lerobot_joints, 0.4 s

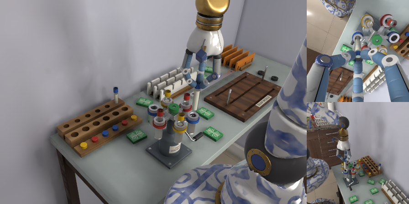R joints 13 -8 -12 126 -2 62 -23, 323 -129 282, 0 0 -100, 100 -2 0, 12, tips 0 -13 146, 12 7 147, -12 7 146. Torso joints 534. Base. Camera -12 408 653, 55 -60 -58, -71 -70 5
{"j1.pos": 12.9, "j2.pos": -8.1, "j3.pos": -11.9, "j4.pos": 125.8, "j5.pos": -2.1, "j6.pos": 62.1, "j7.pos": -22.8, "grip.pos": 8, "thumb_x.pos": 0.0, "thumb_y.pos": -13.1, "thumb_z.pos": 146.2, "index_x.pos": 12.4, "index_y.pos": 6.8, "index_z.pos": 146.5, "middle_x.pos": -12.4, "middle_y.pos": 7.5, "middle_z.pos": 146.3, "t1.pos": 533.7, "forward.pos": 0.0, "left.pos": 0.0, "turn_left.pos": 0.0}

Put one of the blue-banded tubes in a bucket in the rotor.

{"j1.pos": 12.9, "j2.pos": -7.3, "j3.pos": -11.9, "j4.pos": 126.9, "j5.pos": -2.0, "j6.pos": 60.2, "j7.pos": -22.9, "grip.pos": 0, "thumb_x.pos": 0.0, "thumb_y.pos": -5.9, "thumb_z.pos": 142.9, "index_x.pos": 3.1, "index_y.pos": 1.0, "index_z.pos": 141.8, "middle_x.pos": -2.5, "middle_y.pos": 0.9, "middle_z.pos": 140.7, "t1.pos": 533.6, "forward.pos": 0.0, "left.pos": 0.0, "turn_left.pos": 0.0}
